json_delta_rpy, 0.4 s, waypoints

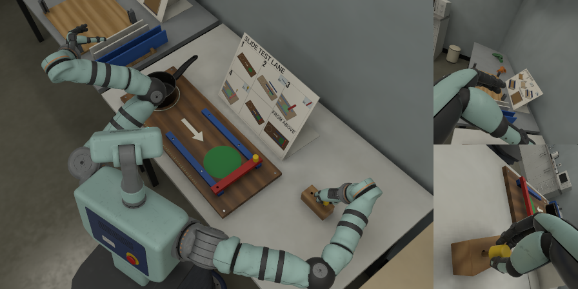R 483 -427 909, 26 9 -96, -31 95 0, 15, tips 13 26 104, 20 54 105, 5 54 105. L 388 378 1354, 93 -17 -31, -16 -98 8, 81, tips 13 10 103, 18 -89 104, 3 -89 105. Base. Camera -210 -586 2259, 42 37 -83, 57 -82 -8

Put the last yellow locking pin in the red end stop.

{"right": {"position": {"x": -3.1, "y": 9.7, "z": 36.4}, "grip": 0.01, "thumb": {"thumb_x": 0.8, "thumb_y": 10.3, "thumb_z": -3.2}, "index": {"index_x": -1.1, "index_y": -6.4, "index_z": -1.8}, "middle": {"middle_x": -0.3, "middle_y": -5.0, "middle_z": -1.7}}, "left": {"position": {"x": -0.1, "y": 0.8, "z": -0.2}, "rotation": {"roll": -0.1, "pitch": -0.1, "yaw": -0.1}}}
